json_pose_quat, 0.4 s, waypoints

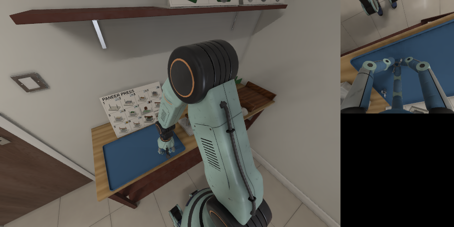R 343 24 42, 1 0 -100, 78 63 1, 12, tips 0 -15 147, 11 7 146, -11 7 147. Base. Camera 43 170 712, 61 -35 -71, -50 -86 0
{"arm": {"position": [0.343, 0.024, 0.042], "rotation": [0.003, 0.432, 0.902, 0.003], "gripper": 0.012, "thumb": [0.000, -0.015, 0.147], "index": [0.011, 0.007, 0.146], "middle": [-0.011, 0.007, 0.147]}, "base": [0.000, 0.000, 0.000]}

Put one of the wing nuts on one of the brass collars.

{"arm": {"position": [0.373, -0.105, 0.135], "rotation": [0.001, 0.332, 0.943, 0.001], "gripper": 0.000, "thumb": [0.000, -0.006, 0.142], "index": [0.001, 0.000, 0.140], "middle": [0.000, 0.000, 0.140]}}
